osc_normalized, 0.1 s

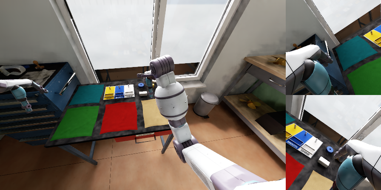R 680 -138 998, 0 0 -100, 100 0 0, 119, tips 21 -14 152, 30 130 154, 6 130 155. L 659 508 1031, 0 0 -100, -100 0 0, 119, tips 21 13 152, 30 -130 154, 6 -130 154. Base. Head -10 45. Camera 204 -14 1426, 70 -12 -71, -17 -99 0

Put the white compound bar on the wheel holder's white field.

[0.025, 0.005, -0.011, 0.000, 0.000, 0.000, -0.93, 0.000, 0.019, 0.003, 0.000, -0.020, 0.004, 0.000, -0.022, 0.000, 0.000, 0.000, 0.000, 0.000, 0.000, 0.000, -1.00, 0.000, 0.000, 0.000, 0.000, 0.000, 0.000, 0.000, 0.000, 0.000, 0.000, 0.000, 0.000, 0.000, 0.000]
